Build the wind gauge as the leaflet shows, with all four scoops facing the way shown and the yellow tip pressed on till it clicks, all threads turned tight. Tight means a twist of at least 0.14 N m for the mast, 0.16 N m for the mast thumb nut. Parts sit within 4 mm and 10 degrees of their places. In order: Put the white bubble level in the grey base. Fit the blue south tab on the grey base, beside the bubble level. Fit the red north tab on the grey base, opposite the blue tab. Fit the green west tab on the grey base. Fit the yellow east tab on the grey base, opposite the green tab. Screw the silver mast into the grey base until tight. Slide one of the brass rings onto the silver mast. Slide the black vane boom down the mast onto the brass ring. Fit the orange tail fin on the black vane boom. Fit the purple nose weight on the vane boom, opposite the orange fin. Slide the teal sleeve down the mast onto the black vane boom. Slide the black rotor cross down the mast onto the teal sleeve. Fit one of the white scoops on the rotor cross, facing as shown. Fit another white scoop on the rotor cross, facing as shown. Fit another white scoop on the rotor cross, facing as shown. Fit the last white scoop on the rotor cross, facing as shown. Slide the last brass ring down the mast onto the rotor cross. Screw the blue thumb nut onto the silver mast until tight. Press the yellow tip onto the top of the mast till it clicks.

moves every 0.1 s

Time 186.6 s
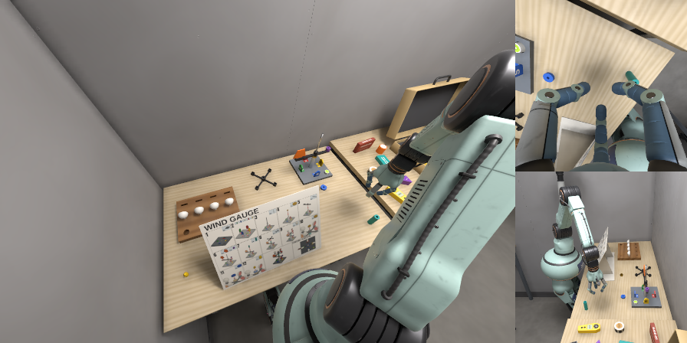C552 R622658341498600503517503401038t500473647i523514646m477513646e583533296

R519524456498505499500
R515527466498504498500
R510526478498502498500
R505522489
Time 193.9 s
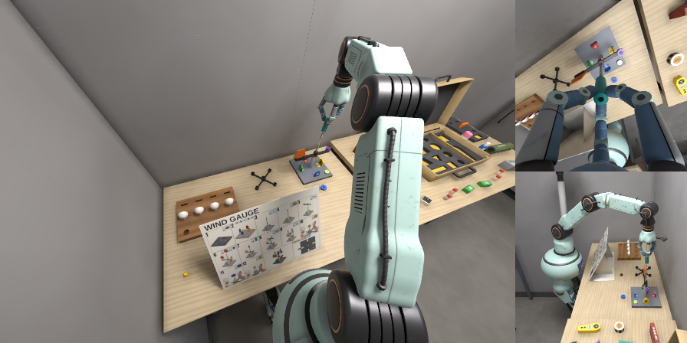C552 R575613404499600500576500434016t500484646i514508646m486508646e560548319

R500505500
R500505500
R500505500
R500505500
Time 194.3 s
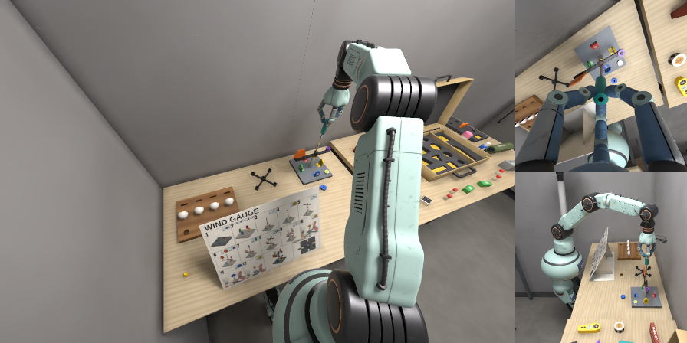C552 R575615404500600500576500434016t500484646i514508646m486508646e560548319

R500505500
R500505500
R500504500
R500504500
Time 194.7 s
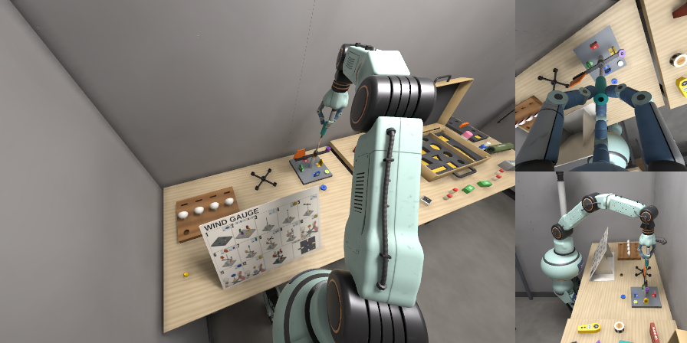C552 R575617404500600500576500434016t500484646i514508646m486508646e560548319

R500504500
hold
hold
hold
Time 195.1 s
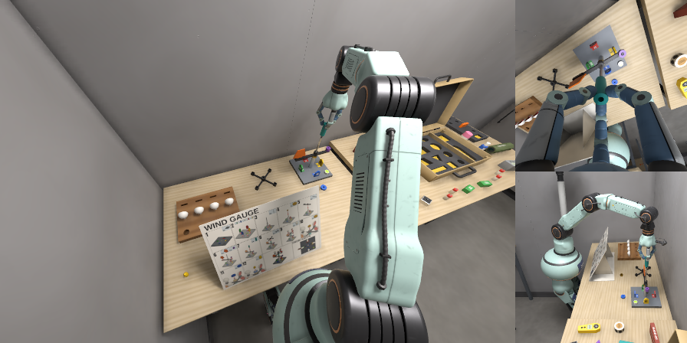C552 R575618404500600500576500434016t500484646i514508646m486508646e560548319

R500510499
R500521499
R500527500
R500529500
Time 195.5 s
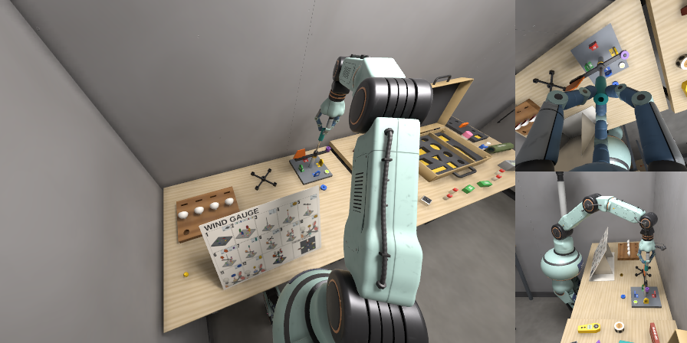C552 R575627404500600500576500434016t500484646i514508646m486508646e560549320

R500531500
R500531500
R500530500
R500527500
